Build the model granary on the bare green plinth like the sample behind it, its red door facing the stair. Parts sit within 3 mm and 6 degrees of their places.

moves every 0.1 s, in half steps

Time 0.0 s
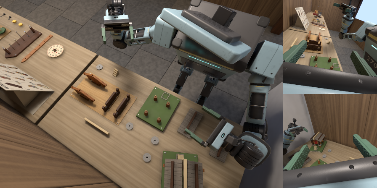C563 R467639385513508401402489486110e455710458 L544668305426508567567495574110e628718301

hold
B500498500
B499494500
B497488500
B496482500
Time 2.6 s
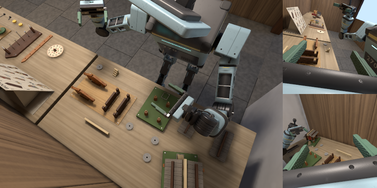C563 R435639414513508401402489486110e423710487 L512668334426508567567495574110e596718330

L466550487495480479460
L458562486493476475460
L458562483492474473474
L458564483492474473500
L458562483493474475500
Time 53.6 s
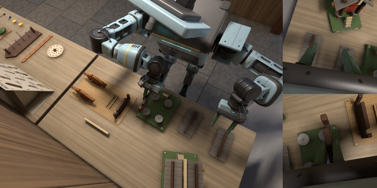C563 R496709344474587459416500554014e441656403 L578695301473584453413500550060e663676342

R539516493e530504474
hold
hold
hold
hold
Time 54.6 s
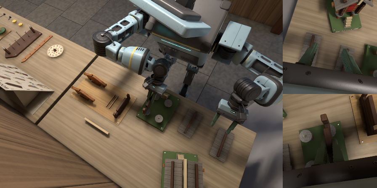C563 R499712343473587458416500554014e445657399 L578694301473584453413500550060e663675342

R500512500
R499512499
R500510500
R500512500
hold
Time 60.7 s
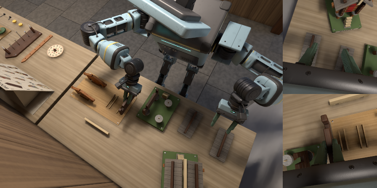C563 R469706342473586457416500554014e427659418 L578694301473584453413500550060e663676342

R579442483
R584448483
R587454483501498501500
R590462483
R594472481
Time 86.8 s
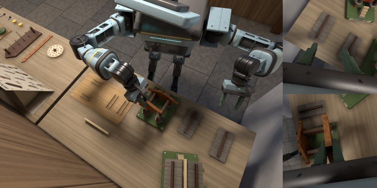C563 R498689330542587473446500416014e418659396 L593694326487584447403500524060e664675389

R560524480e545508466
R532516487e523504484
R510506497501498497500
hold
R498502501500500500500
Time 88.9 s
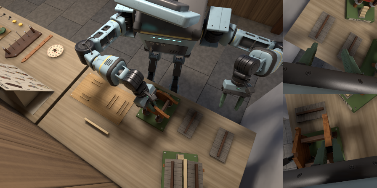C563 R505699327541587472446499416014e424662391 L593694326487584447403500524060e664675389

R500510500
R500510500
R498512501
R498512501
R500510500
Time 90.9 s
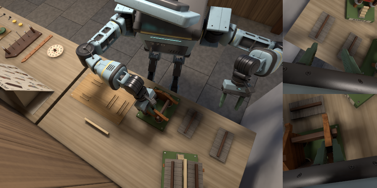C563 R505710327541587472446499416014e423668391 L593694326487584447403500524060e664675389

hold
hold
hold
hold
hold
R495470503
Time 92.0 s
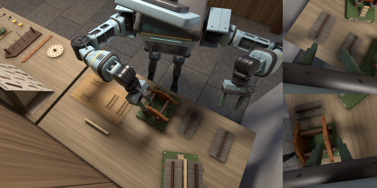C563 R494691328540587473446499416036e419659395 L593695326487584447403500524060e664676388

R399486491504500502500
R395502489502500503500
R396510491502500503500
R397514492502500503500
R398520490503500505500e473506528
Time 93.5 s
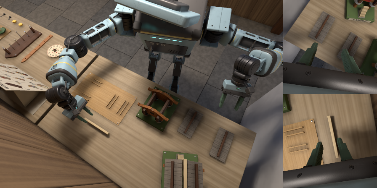C563 R418709321534592480446501416036e404670408 L593694326487584447403500524060e664674389

hold
hold
hold
R504512495498502501500
R506528491
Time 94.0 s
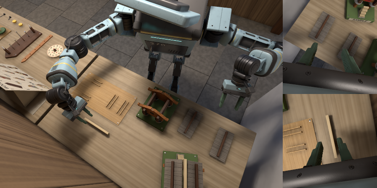C563 R418711320533592479446500416036e405671408 L593694326487584447403500524060e664674389

R511540491
R511544491
R514546492
R514548492
R515556491
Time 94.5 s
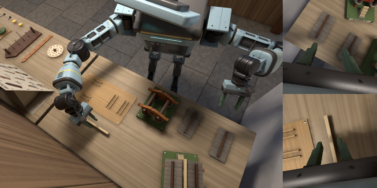C563 R421723317533592479446500416036e406676406 L593694326487584447403500524060e664674389

R517568490
R517566490e509524492
R515554491
R510538494
R507524496
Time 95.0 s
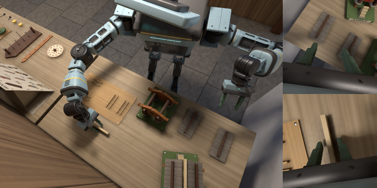C563 R425738315532592479446500416036e408682404 L593694326487584447403500524060e664675389

R503514498
hold
hold
R500498500499500498464
hold
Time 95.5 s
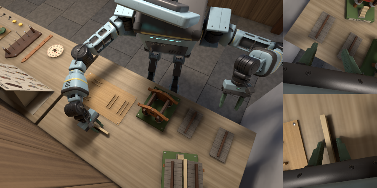C563 R425739315533592478446500416025e409683403 L593694326487584447403500524060e664675389

R500500500500500500500
hold
hold
hold
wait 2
R500476500500504500500
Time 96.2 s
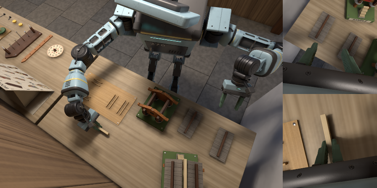C563 R425738315533592478446500416011e409683403 L593694326487584447403500524060e664675389

R505452501500510500500
R525440506500522500500
R546442510501532502500
R558444514501536502500
R563450515502536499500
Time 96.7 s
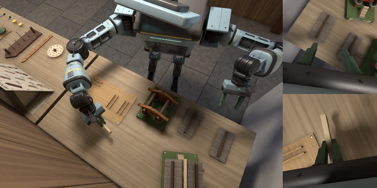C563 R435723317526592471426499432011e404676408 L593694326487584447403500524060e664675389

R566454516502538499500
R566456516500538500500
R569458517500538500500e505462497
R567460518502538499500
R567460518502538499500
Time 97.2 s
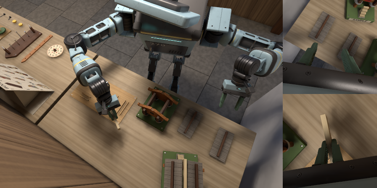C563 R454712321515592463408500462011e405667407 L593694326487584447403500524060e664675389

R567464518500538500500
R567466518501538502500
R569466517503538501500
R569468517502538499500
R570470518500538500500
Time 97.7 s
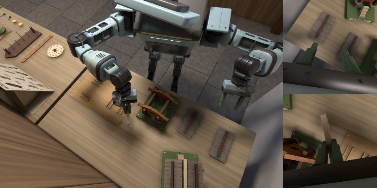C563 R472703326501592461400500496011e414659400 L593694326487584447403500524060e664675389

R571472520500538500500
R571472520500538500500
R574476521500538500500e568460466
R576478521501538502500e575464466
R577484523501538502500e578474467
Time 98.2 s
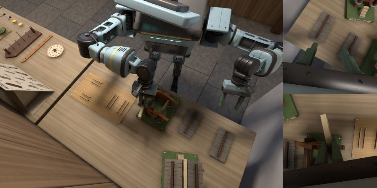C563 R493696332487592463405499531011e430649391 L593695326487584447403500524060e664675389

R577492523502536499500e582480469
R568502519499534498500
R555518518500530500500
R531512509500518500500
R511506503
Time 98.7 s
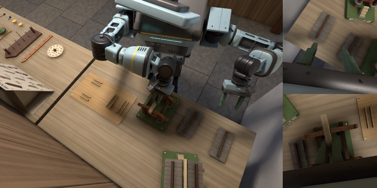C563 R507697336479592467416500554011e448647384 L593694326487584447403500524060e664675388

hold
hold
hold
R500502500498500501500
R500504500496502500500
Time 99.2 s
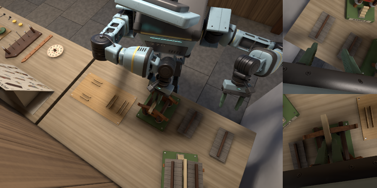C563 R507698336479591466416500554011e448647384 L593694326487584447403500524060e664675388

R500506500
R500508500
R500512500
R500512500
R500512500
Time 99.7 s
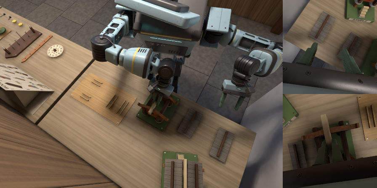C563 R507700336478591465416501554011e448648384 L593694326487584447403500524060e664675388

R500510500
R500512500
R500514500
hold
R500500500500500500500
hold
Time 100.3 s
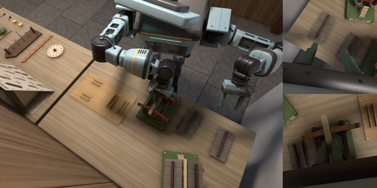C563 R507702335479592466416501554011e447649384 L593694326487584447403500524060e664675388

hold
hold
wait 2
R500498500499500503517
hold
hold
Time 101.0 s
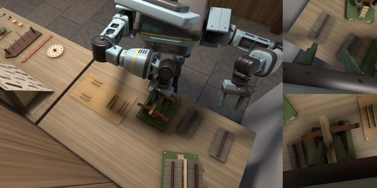C563 R507702336478591465416500554028e448649384 L593694326487584447403500524060e664675388

hold
hold
hold
R502470503 L476522498502506499474
R498440508 L450544495502514499500
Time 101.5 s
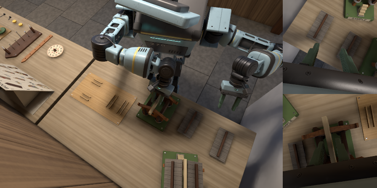C563 R507697336478591465416501554028e448648384 L589698325485584449404500528045e663676387

R473436517498496501500 L430560493503518498500
R443454525497492502500 L423566493503520498500
R418478534496490500500 L419570493503522498500
R405496537496490500500 L419572493503524498500
R402508536497490502500 L423574493504522500500
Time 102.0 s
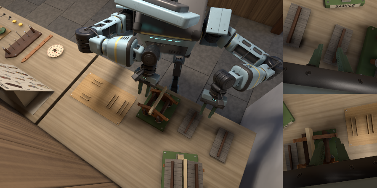C563 R488689344480590460412502547028e431644393 L569716324477586455411501546034e653685374

R401512534497490502500e404512561 L429576492504520500500e458536465
R402516536497490502500e409512570 L444570492502518499500
R402514536495490503500e412522575 L459556494500514500500
R402514536497490502500e416530581 L478532499
R402514536497490502500e421532590 L495510499500502500500
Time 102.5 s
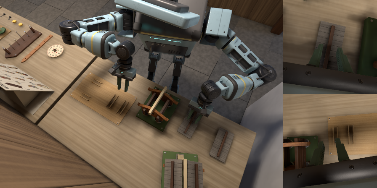C563 R462693354483588455408502538028e406649412 L557730322472587460417500556034e645693368

R402514536497490502500
R402512536495490503500
R402512536495492503500
R404510535497492502500
R401506534497490502500 L500500500
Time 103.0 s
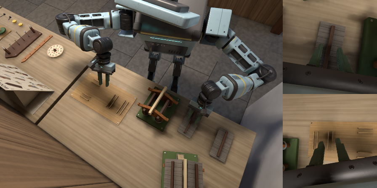C563 R435697364485585450405501530028e389660440 L558730322472587460418500557034e645693369

R404500535497490502500
R418494531497492502500
R436488522497494502500
R465490512
R488496503
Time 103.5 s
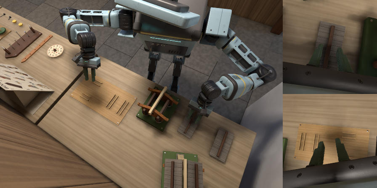C563 R419695370487584447403501524028e386668462 L557730322472587460417500556034e645693368

hold
hold
L497516499
L496530498
L498534497
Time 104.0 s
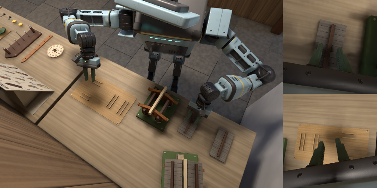C563 R418695370487584447403500525028e386668462 L557734322472587460417500556034e645695369

L500530496
L499522498
L499516498
L499508498
hold
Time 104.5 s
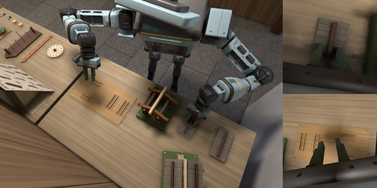C563 R419695370487584447403500525028e386668462 L557739321472587460417500556034e644697369

hold
L500500500500500500466
hold
hold
hold
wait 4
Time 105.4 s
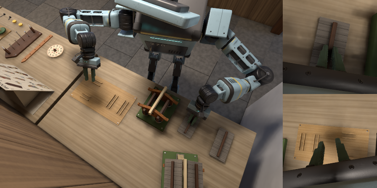C563 R419695370487584447403500525028e386668462 L557739321472587460417500556011e644697369

L500472500
L498444501
L497418502498500497500
L491404505496500493500e482462474
L480396510495498491500e465454462
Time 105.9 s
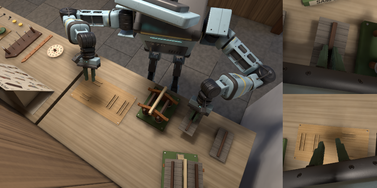C563 R419695370487584447403500525028e386668462 L556723322474587458417503556011e642691366

L465400516494498490500
L452410522493500488500
L444418527493500488500
L434426531492498486500e412438451
L427436535492498486500e412412460
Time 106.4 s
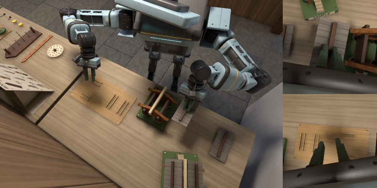C563 R419695370487584447403500525028e386668462 L543699328484586452418516555011e624678353

L420446537492500486500e408396472
L414456540492500486500e404390484
L411466542492500486500e394390499
L409478543492498486500e392394512
L408490544492498486500e387398526
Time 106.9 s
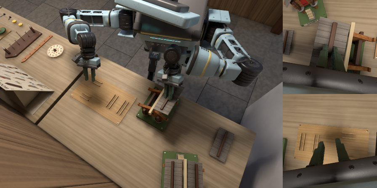C563 R419695370487584447403500525028e386668462 L520688339497583445420531552011e596650350

L409504543490500487500e383426531
L414526540490500487500e384466528
L422544533492500486500e389478533
L445556522494500490500e415494526
L470554512494500494500
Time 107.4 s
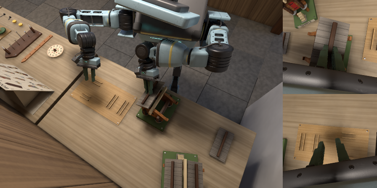C563 R418695370487584447403500525028e386668462 L499696348508578438425545548011e567638358

L490538506498500497500
L498514501
hold
hold
hold
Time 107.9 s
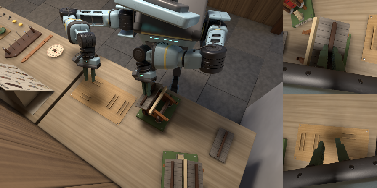C563 R419695370487584447403500525028e386668462 L498701349509577437425547547011e564641358

L503500498
L506502494499500498500
L508506493
L506508494
L503510498
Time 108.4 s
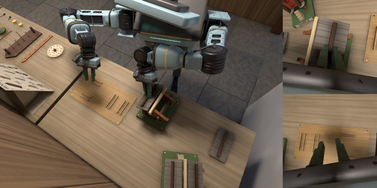C563 R419695370487584447403500525028e386668462 L499702347509577437426547547011e565641357

L502512499
L502512499
L502510499
L503510498
L503510498
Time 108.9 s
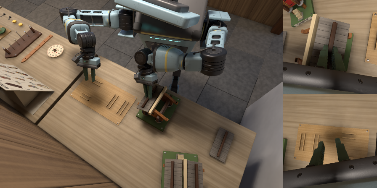C563 R419695370487584447403500525028e386668462 L500705347509577437426548547011e565643357

L502508499
hold
hold
hold
L500500500502500499517
hold
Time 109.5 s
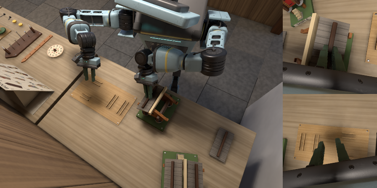C563 R419695370487584447403500525028e386668462 L500706347509577437426547547018e565643357

hold
hold
hold
hold
L492472510
L487442517501500502500
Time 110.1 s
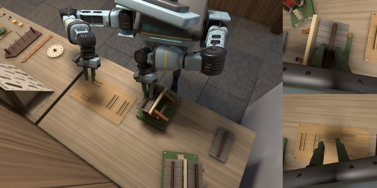C563 R419695370487584447403500525028e386668462 L499702348509577437426547548028e564642357

L501420513503500505500
L528418499505500509506
L559440478505500511500
L581472460506498513500
L589498450506498510500
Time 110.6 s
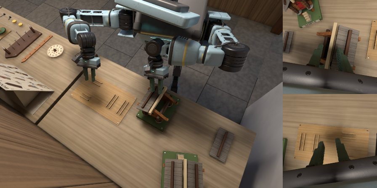C563 R419695370487584447403500524028e386668462 L512687344502581441421538549034e581636356

L590514448506500510500e620520486
L588522449505500509500e615526493
L588526449505498509500e611536498
L585532448505498509500e608540504
L585534448506500510500e607542514
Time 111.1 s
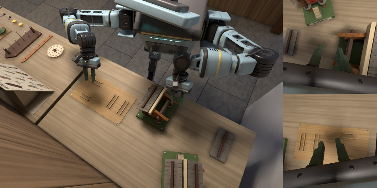C563 R419695370487584447403500524028e386668462 L535694330495584445418528550034e612644354

L584536449506500510500
L584538449503498510500
L582540450505498509500
L582542450505500509500
L581542448503500510500e574538541
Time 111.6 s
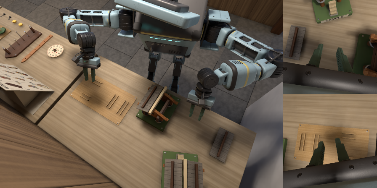C563 R419695370487584447403500524028e386668462 L557705316487586450416518551034e637657362

L581544448503498510500
L580544451505498509500
L580546451505500509500
L578548450505500509500
L578548450505500509500
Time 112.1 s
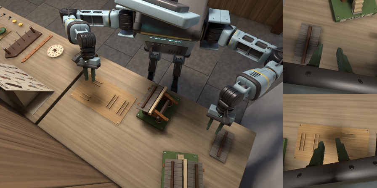C563 R419695370487584447403500524028e386668462 L579718303480587454415508551034e652667372

L578550450505500509500e525518525
L573550451503498510500
L563546457502498508500
L549540468503500505500
L529522482
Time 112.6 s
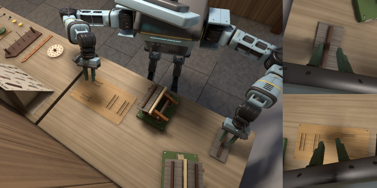C563 R419695370487584447403500525028e386668462 L595730292475587457414500551034e656672376

L509506495
L500500500
hold
hold
hold
L497516499
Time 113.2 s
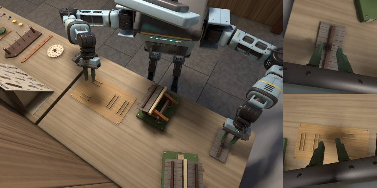C563 R419695370487584447403500525028e386668462 L596730292475587457414500551034e656672376

L497532499499500503500
L497536499
L498530497
L498522497
L499516498
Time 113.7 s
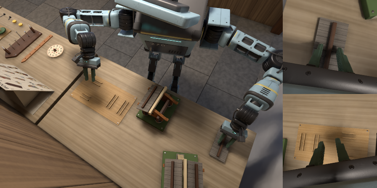C563 R419695370487584447403500525028e386668462 L595738291474586457414499551034e655675375

hold
hold
hold
L499500498500500500466
hold
L500500500
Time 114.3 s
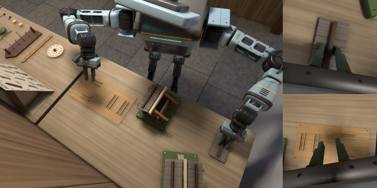C563 R419695370487584447403500525028e386668462 L595739291474586457414499551021e655675375

hold
hold
hold
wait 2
L497474502501500502500
L490448506502500503500
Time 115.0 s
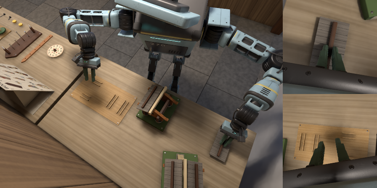C563 R419695370487584447403500525028e386668462 L595735291473586457414498551011e655675375

L465434519504500507500e500476500
L437436536507500512500
L422440545510502513500
L419446547510502513500
L414450548509502515500
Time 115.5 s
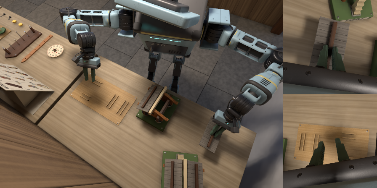C563 R419695370487584447403500525028e386668462 L577719301464586463415486551011e654670374

L412454549509502515500e486482485
L414458550509500515500e482480483
L412458551508500514500e478482479
L410462552508502514500e474486476
L412464551509502515500e470486474
